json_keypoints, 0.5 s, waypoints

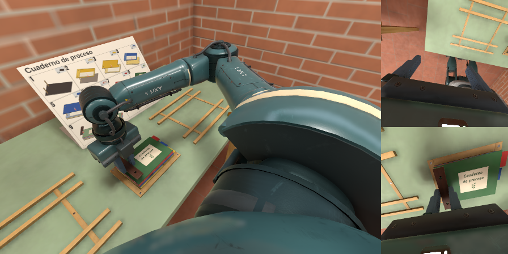R 385 -176 66, 0 0 -100, 1 -100 0, 21. L 304 284 322, 0 0 -100, 0 -100 0, 110. Base. Head -54 43. Camera 78 -67 465, 43 -59 -68, -81 -59 0
{"right": {"points": [385.3, -176.0, 185.7, 384.9, -155.9, 65.6, 385.5, -197.0, 65.7]}, "left": {"points": [304.1, 284.4, 441.7, 304.0, 219.4, 321.7, 304.1, 349.4, 321.7]}, "base": [0.0, 0.0, 0.000], "head": [-0.936, 0.750]}

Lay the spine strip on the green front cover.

{"right": {"points": [386.3, -175.2, 182.5, 385.3, -157.4, 62.6, 385.8, -192.5, 62.5]}, "left": {"points": [304.1, 284.3, 441.7, 303.9, 219.3, 321.8, 304.0, 349.3, 321.7]}}
